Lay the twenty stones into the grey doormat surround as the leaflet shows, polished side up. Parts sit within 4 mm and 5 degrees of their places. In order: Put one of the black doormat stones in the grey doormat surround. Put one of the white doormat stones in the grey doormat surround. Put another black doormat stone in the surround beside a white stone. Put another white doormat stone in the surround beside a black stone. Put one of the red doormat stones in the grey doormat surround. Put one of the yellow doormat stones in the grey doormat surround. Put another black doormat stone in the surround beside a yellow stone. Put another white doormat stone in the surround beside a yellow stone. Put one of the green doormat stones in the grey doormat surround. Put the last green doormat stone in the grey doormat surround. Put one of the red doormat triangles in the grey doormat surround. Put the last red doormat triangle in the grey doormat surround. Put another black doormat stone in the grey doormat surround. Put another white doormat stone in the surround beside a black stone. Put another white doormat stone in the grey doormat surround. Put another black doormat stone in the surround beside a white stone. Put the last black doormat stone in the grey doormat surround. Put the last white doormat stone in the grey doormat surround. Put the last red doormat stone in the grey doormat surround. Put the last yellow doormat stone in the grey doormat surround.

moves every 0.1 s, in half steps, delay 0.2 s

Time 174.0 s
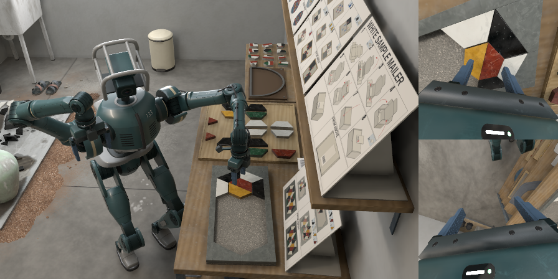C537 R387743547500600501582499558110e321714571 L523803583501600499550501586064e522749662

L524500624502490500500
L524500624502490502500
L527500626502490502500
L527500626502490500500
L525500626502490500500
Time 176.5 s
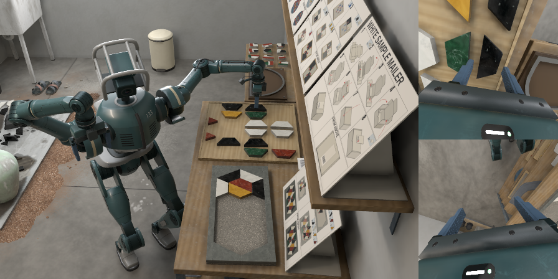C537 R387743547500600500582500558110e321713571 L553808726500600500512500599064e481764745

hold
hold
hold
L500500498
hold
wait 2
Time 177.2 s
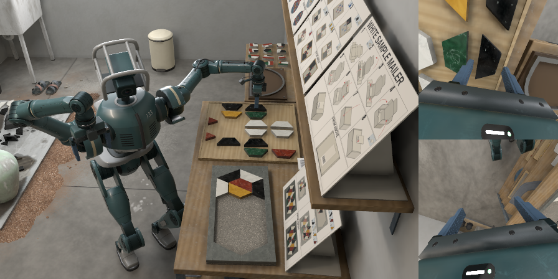C537 R387743547500600500582500558110e321713571 L553809726500600500512500599064e481764745

L498520498498500500500
L496538499496500501500
L498532500
L498516502
L498506500
hold
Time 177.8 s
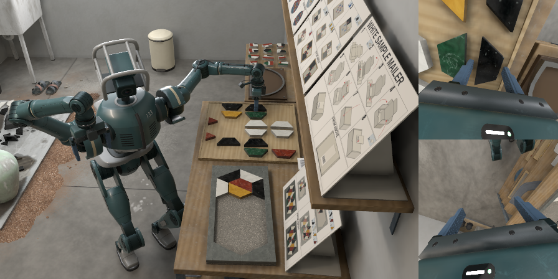C537 R387743547500600500582500558110e321713571 L553815726500600499512501599064e480765745

hold
L502500500498500500460
L500500500498500500460
L500500500500500500460
L500500500500500500460
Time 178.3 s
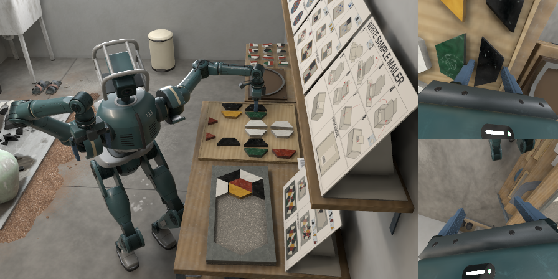C537 R387743547500600500582500558110e321713571 L553815726500600498512502599051e480765745

L500498500500500500490
L500498500500500500490
L500496500500500500490
L500482500
L500466498
L496458484
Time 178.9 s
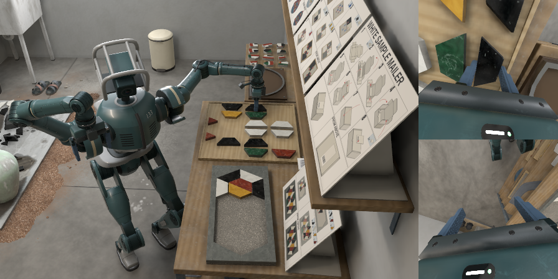C537 R387743547500600500582500558110e321713571 L553815726500600498512502599049e480765745

L492460467500502500500
L488470441500504500500
L483480419500506500500
L478488398500508500500
L473494385500510500500e530506486
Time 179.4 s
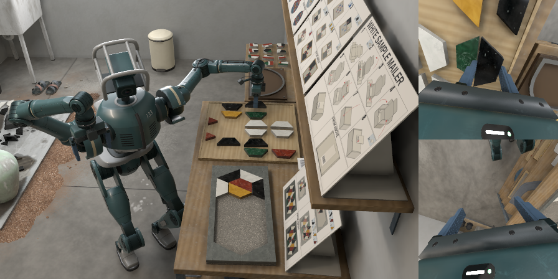C537 R387743547500600500582500558110e321713571 L550805716500600498514502599049e482763744

L472498377500510500500e544510478
L474498376500510500500e553510471
L474500376500510500500e561512462
L472500377500508500500
L472500379498508500500
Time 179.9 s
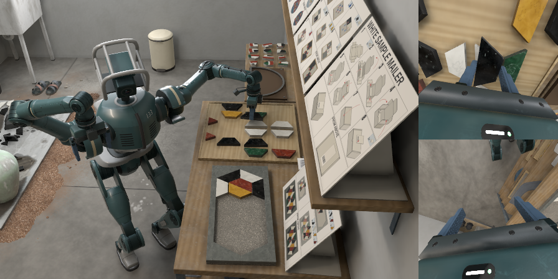C537 R387743547500600500582500558110e321713571 L543804684500600499523501597049e494765737

L474500378498510500500
L474500376500510500500
L472500377500510500500
L472500379498510500500
L472498379498510500500
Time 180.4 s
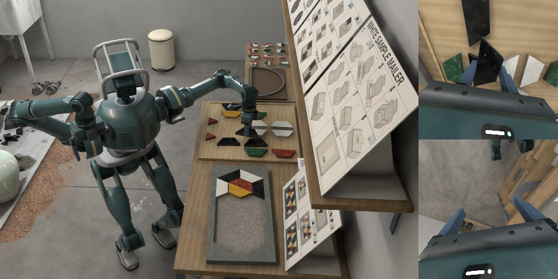C537 R387743547500600500582500558110e321713571 L535804650500600500532500595049e514770717

L474498376500508500500
L474500376500508500500
L472500377500510500500e526502379
L472500377498510500500e516478389
L472498379498510500500e505472388
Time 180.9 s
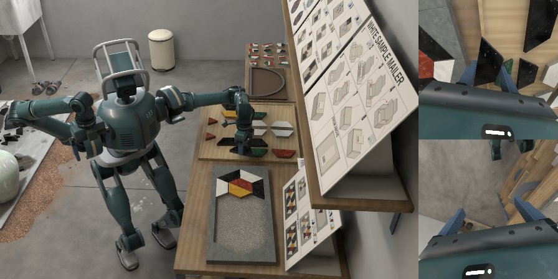C537 R387743547500600500582500558110e321713571 L527804616500600500540500592049e526775684

Re498498498 L472500379500510500500e495478386
Re500504498 L472502377500510500500e485474385
L474502378498510498500e475474390
L477504384498510498500
L478508394498508500500
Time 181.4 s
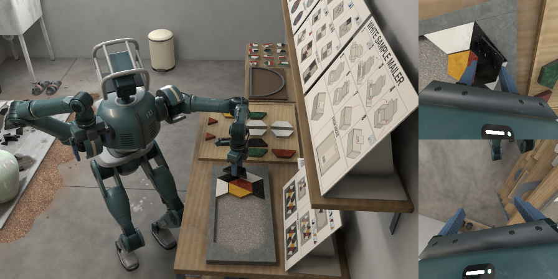C537 R387743547500600500582500558110e321714571 L519804583499600501548500588049e524768652

L483512414498506500500
L487514435500506500500
L492514457
L497512474498502500500
L499506490
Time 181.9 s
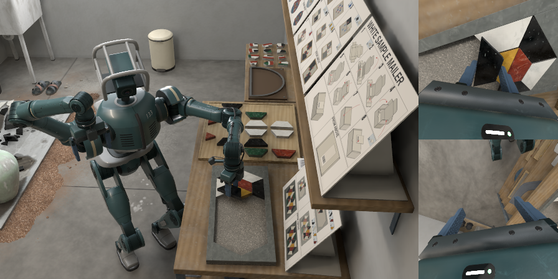C537 R387743547500600500582500558110e321714571 L513807559499600501554500584049e514768631

L500500498
hold
hold
L500502500
L502506500498500498500
L502508500
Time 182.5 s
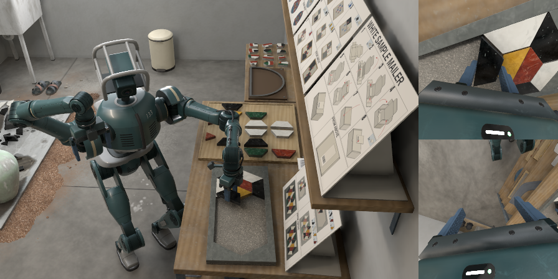C537 R387743547500600500582500558110e321714571 L513808556499600500554500584049e513768631

L500508500
L500508500
L500508500
L498506502
L498504502
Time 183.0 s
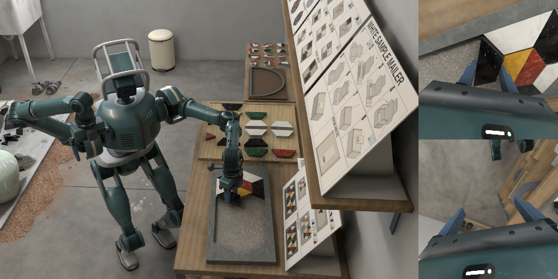C537 R387743547500600500582500558110e321714571 L513811556500600499554501584049e514770631

L498502502
L496500503
hold
hold
hold
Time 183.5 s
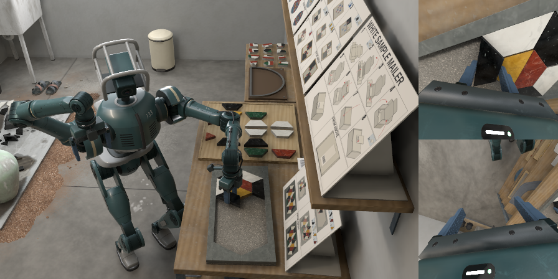C537 R387743547500600500582500558110e321714571 L513812557500600499554501584049e514770632

L500500500500500500515
hold
hold
hold
L500494500
L500484500
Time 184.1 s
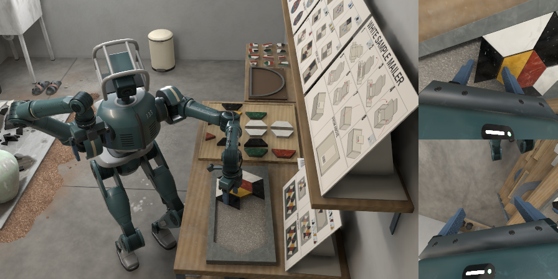C537 R387743547500600500582500558110e321714571 L513812557500600499554501584064e514770632

L503474508500506500500
L511468521500514500500
L522472542500524500500
L534480562500536502500e532488556
L545486583500548502500
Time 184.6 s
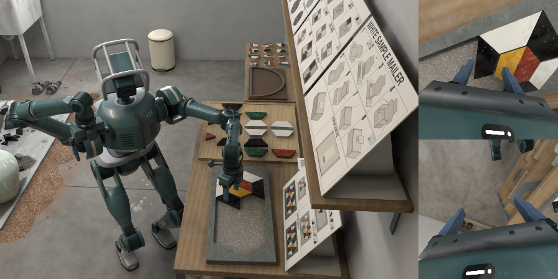C537 R387743547500600501582500558110e321714571 L514806560500600499560501580064e517768636

L552492600500560500500
L557498608500566500500
L559500611502568500500
L559500611502568500500
L559498611500566500500
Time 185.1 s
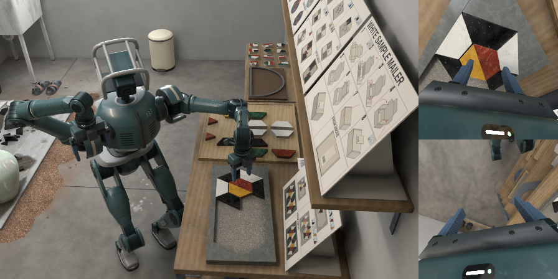C537 R387743547500600501582499558110e320713570 L528803585500600498592501539064e526769662

L557500611500566500500
L557500611502568500500
L559500609502568500500
L559500609502568500500
L559500611502568500500
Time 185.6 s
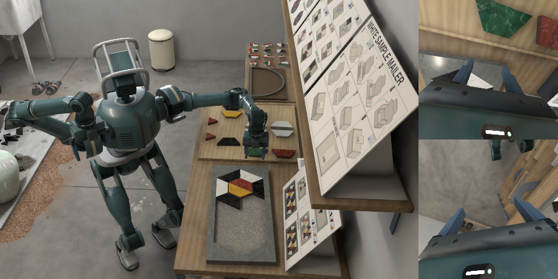C537 R387743547500600501582499558110e321713570 L544803616499600499597500477064e525770689

L559500611502568500500
L559498609500568500500
L559498609500568500500
L559500611502568500500
L559502611502568500500
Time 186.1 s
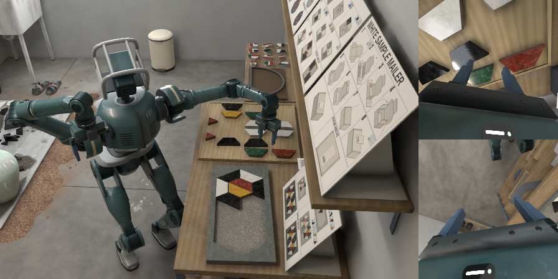C537 R387743547500600501582499558110e321713570 L561803646499600499564500423064e519770708

L556506606500566500500
L554508600500562500500
L546512587500554498500
L535518568500544498500e495508509
L525520549502532500500
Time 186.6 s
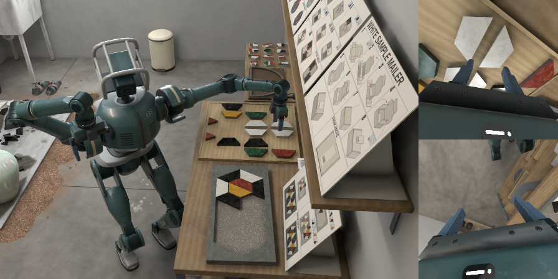C537 R387743547500600500582499558110e321713570 L576805675499600500510500400064e515770715

L518518530502520500500
L510510515500510498500
L503504506500504498500
L500502500
hold
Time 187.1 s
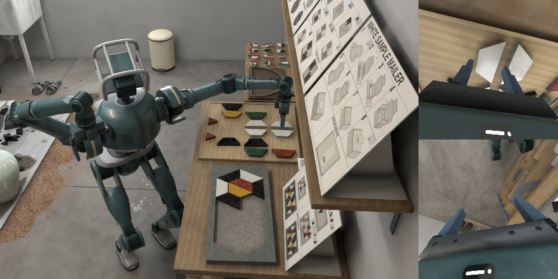C537 R387743547500600500582500558110e321714571 L582809685500600500488500401064e515771716

hold
L500516500
L500530500
L500526500
L500512500498500500500
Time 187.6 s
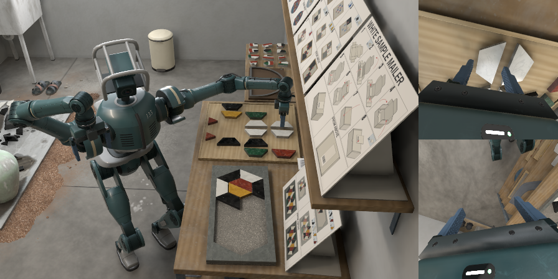C537 R387743547500600500582500558110e321714571 L582812685500600500488500401064e514771717

L500504500
hold
hold
hold
L500500500500500500460
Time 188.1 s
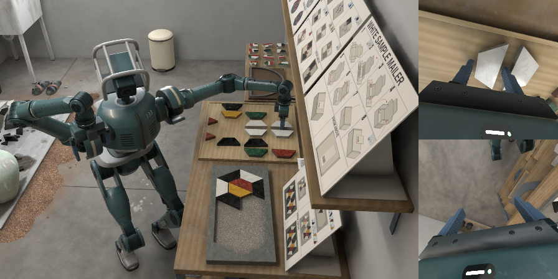C537 R387743547500600500582500558110e321714571 L582814685500600499488499401064e514771717

L500500500500500500460
L500500500500500500460
L500500500500500500460
L500500500500500500490
L500500500500500500490
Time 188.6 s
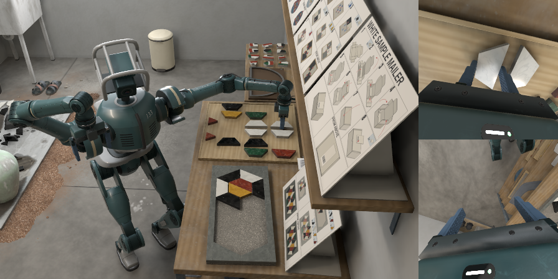C537 R387743547500600500582500558110e321714571 L582814685500600499488499401049e514771717

L500490500500500500490
L500476500
L497464492
L487460478500498500500
L474464457500494500500
L461474437500490500500
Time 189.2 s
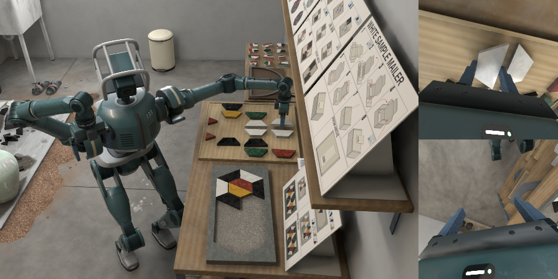C537 R387743547500600500582500558110e321714571 L580808683500600499488499401049e515771716

L448484414500488500500
L440492397500486502500
L436496385500484502500
L438498381500484500500
L442500381500484500500
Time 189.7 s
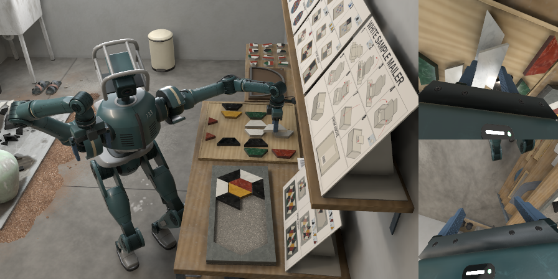C537 R387743547500600500582500558110e321714571 L566804659500600500500500400049e517771712

L444500380498482500500
Re500500500 L446500378498482500500e528500424
L449500376500484500500
L453498375500484500500
L455500375498482500500
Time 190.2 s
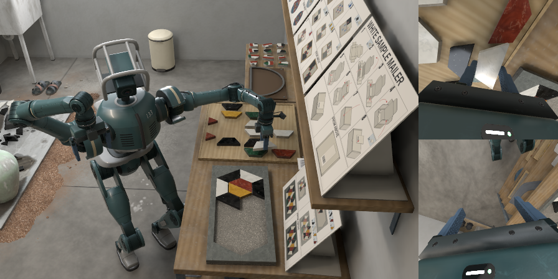C537 R387743547500600500582500558110e321714571 L551804625500600500516500401049e525772692

L459498374498482500500
L461498372500484500500e501488387
Re498498498 L463500372500484500500e489474386
L467502371500484498500e478476382
L472504377498484498500
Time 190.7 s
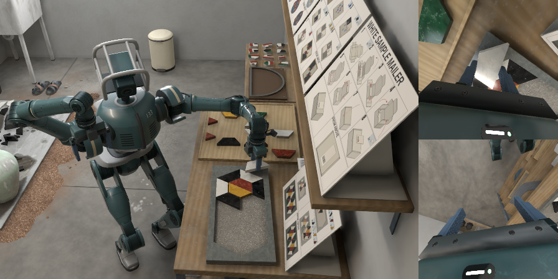C537 R387743547500600500582500558110e321713570 L539804590500600500532501405049e526770661

L476508382498486500500
L481510400500488500500
L485514419500490498500
L492516443498492498500
L498514466
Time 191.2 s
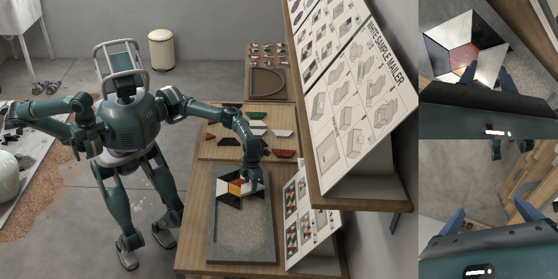C537 R387743547500600500582500558110e321714570 L532806561500600501543501410049e514768632

L500510482500498500500
hold
hold
hold
hold
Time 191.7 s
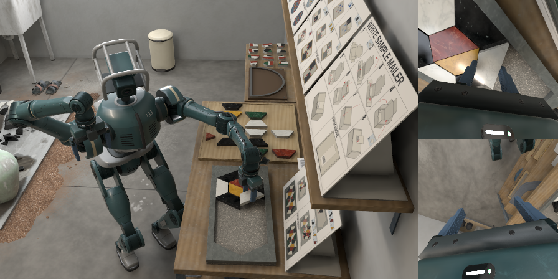C537 R387743547500600500582500558110e321714570 L531808556500600500546500411049e510768626

hold
L500500500
L502504502498500500500
L502508502
L502508502
L500508500
L500508500
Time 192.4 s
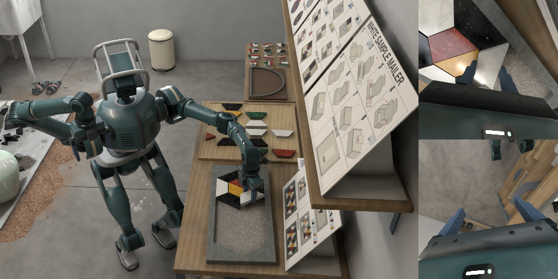C537 R387743547500600500582500558110e321714570 L532810556500600500545500411049e511769627

L500506500
L500504502
L500504502
L500502502
hold
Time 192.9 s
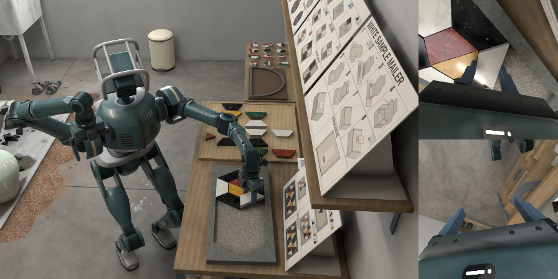C537 R387743547500600500582500558110e321714570 L532812556500600500546500411049e511770628

hold
L500500500500498500515
hold
L500500500500500500500
hold
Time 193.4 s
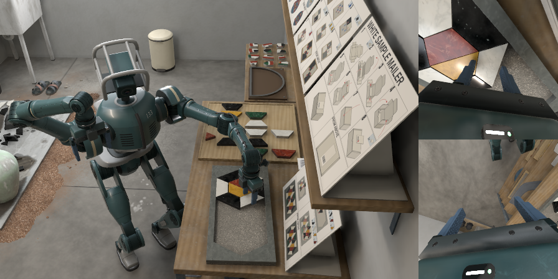C537 R387743547500600500582500558110e321714570 L532812556500600499546500411063e512770628

hold
L500490500
L501478504
L502470516500492500500
L505468536500482500500
L508474561500470500500e539496567
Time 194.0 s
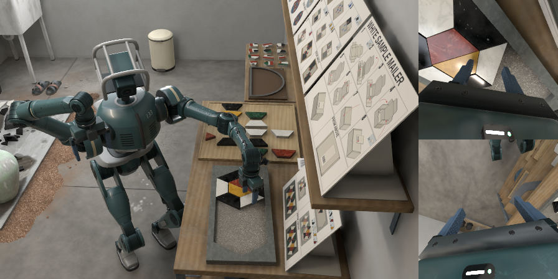C537 R387743547500600500582500558110e321714570 L532809557500600500547500412064e512769629

L511482583500458500500e546502591
L514490607500448500500e548510607
L514494623500440500500e543516623
L515498631500436502500e533514627
L516500633502436502500e519510627
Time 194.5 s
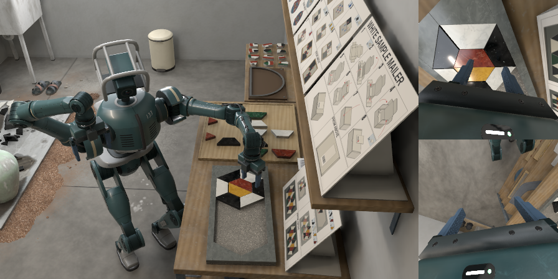C537 R387743547500600501582499558110e321714571 L535803579501600499576499435064e524770655

L516500633502436502500
L516502633502434502500
L515500631500434502500
L515500631500436500500
L515500631502436500500
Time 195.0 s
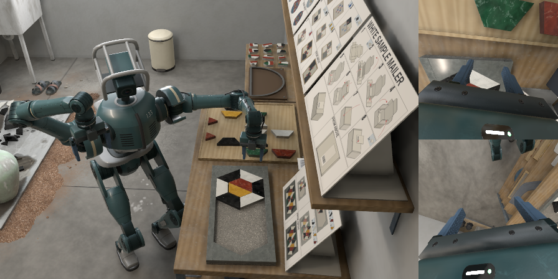C537 R387743547500600501582499558110e321714570 L539803615501600499600499490064e525772689

L515500631502436502500
L515500631500436502500
L517500631500436500500
L517498629500436500500e439494587
L515500629502436500500e434498577
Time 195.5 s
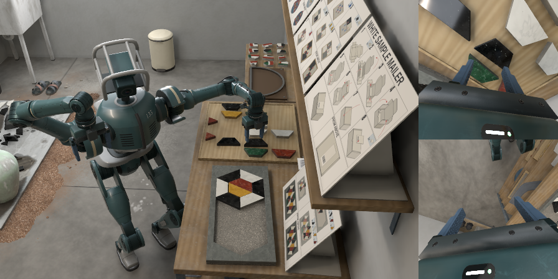C537 R387743547500600501582499558110e321714570 L544804651500600499587500549064e512770720

L515502631502436500500e434500567
L515504629500438502500e431490560
L514506621500442500500e436480549
L515508611502446500500e444482538
L512514591502456500500
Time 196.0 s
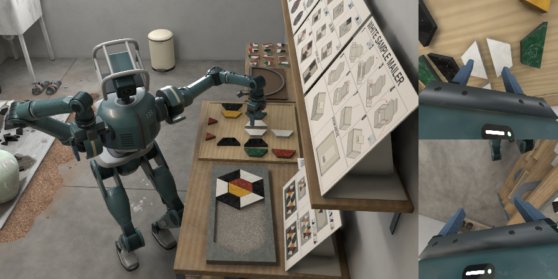C537 R387743547500600501582500558110e321714570 L548804686500600499543501590064e494768738

L509518569502466500500
L506518546500478500500
L503516526500486500500
L502508512
hold
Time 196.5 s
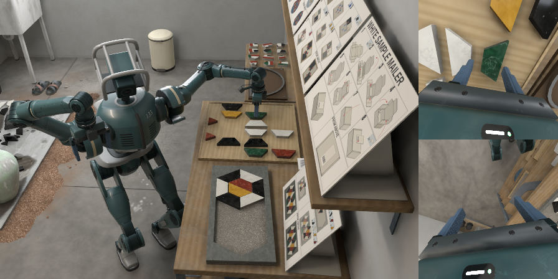C537 R387743547500600500582500558110e321714570 L551808706500600499511501599064e486766742

L500500500
hold
L500504500
L498518500498500500500
L498530498496500501500
L498526498
